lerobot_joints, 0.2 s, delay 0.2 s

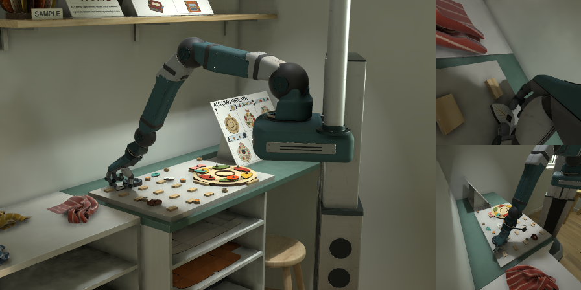R joints 25 72 80 -9 -15, 648 -272 16, -4 -15 -99, 97 -24 0, 15, tips 17 25 106, 17 68 108, 6 44 67. Torso joints 767. Base. Camera 65 1711 676, 11 -97 -24, -99 -12 0
{"j1.pos": 25.3, "j2.pos": 72.1, "j3.pos": 79.8, "j4.pos": -9.5, "j5.pos": -14.6, "grip.pos": 16, "thumb_x.pos": 17.0, "thumb_y.pos": 25.4, "thumb_z.pos": 106.2, "index_x.pos": 17.4, "index_y.pos": 67.5, "index_z.pos": 107.5, "middle_x.pos": 6.2, "middle_y.pos": 44.0, "middle_z.pos": 66.6, "t1.pos": 767.2, "forward.pos": 0.0, "left.pos": 0.0, "turn_left.pos": 0.0}

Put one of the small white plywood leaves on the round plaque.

{"j1.pos": 25.6, "j2.pos": 71.1, "j3.pos": 80.5, "j4.pos": -8.9, "j5.pos": -10.1, "grip.pos": 12, "thumb_x.pos": 16.8, "thumb_y.pos": 26.6, "thumb_z.pos": 105.2, "index_x.pos": 18.2, "index_y.pos": 63.6, "index_z.pos": 106.6, "middle_x.pos": 6.2, "middle_y.pos": 44.0, "middle_z.pos": 64.5, "t1.pos": 767.2, "forward.pos": 0.0, "left.pos": 0.0, "turn_left.pos": 0.0}
